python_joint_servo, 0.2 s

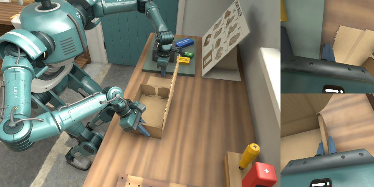R joints 70 55 -82 113 45 -67 63, 530 -223 774, 59 3 -81, 5 -100 0, 9. L joints 91 35 -101 92 -90 80 -120, 492 159 767, 0 1 -100, 6 -100 -1, 0. Torso joints 254. Base. Camera 688 -669 1430, -27 67 -69, 94 34 -4
right.servo_j([1.227, 0.961, -1.439, 1.978, 0.784, -1.177, 1.093])
right.gripper.move(0.009)
left.servo_j([1.587, 0.615, -1.764, 1.607, -1.565, 1.397, -2.095])
left.gripper.move(0.000)
torso.move(0.254)
base.move(0.000, 0.000, 0.000)

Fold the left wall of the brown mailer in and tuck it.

right.servo_j([1.212, 0.962, -1.444, 1.980, 0.746, -1.159, 1.116])
right.gripper.move(0.000)
left.servo_j([1.572, 0.597, -1.768, 1.583, -1.571, 1.385, -2.099])
